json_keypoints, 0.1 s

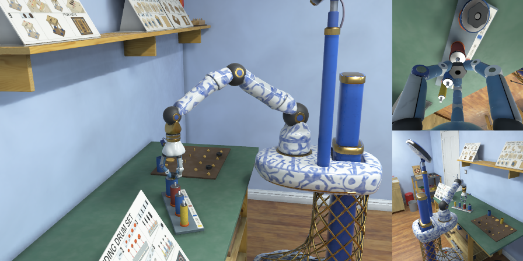R 529 318 151, 0 0 -100, -95 -32 0, 23, tips 0 -19 146, 17 10 146, -17 10 146. Base. Camera 43 1728 772, 26 -93 -28, -97 -26 -3
{"arm": {"points": [528.4, 318.3, 270.8, 549.2, 325.3, 150.8, 508.4, 311.6, 150.7], "thumb": [0.0, -19.0, 145.7], "index": [17.1, 9.7, 145.7], "middle": [-17.4, 9.6, 145.5]}, "base": [0.0, 0.0, 0.000]}

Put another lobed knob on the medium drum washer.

{"arm": {"points": [528.5, 318.4, 268.5, 542.2, 323.1, 148.5, 515.5, 314.1, 148.4], "thumb": [0.0, -2.6, 137.7], "index": [-3.9, -3.3, 132.7], "middle": [2.1, -1.4, 134.1]}}
